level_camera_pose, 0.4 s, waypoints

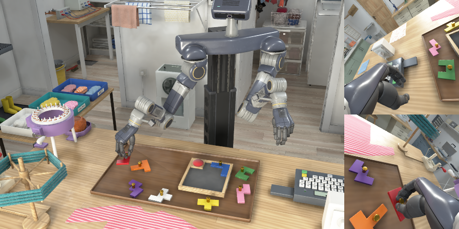R -229 916 1395, -2 100 0, -82 -1 -58, 4, tips 16 38 124, 24 57 125, 6 58 125, -10 42 56, -22 42 51. L 430 850 1379, 0 100 0, -10 0 99, 28, tips 15 -25 125, 23 -68 125, 6 -68 125, -10 -40 66, -21 -39 59. Base. Camera 999, -1 46 89, 100 3 0
R443729599498600500418499442004t500500500i500500500m500500500r500500500l500500500 L608713595500600500490500599028t500500500i500500500m500500500r500500500l500500500 B500500500

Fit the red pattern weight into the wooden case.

R459729595499600497469497405000t501511496i499495498m500492496r499502499 L608713595500600500490500599029
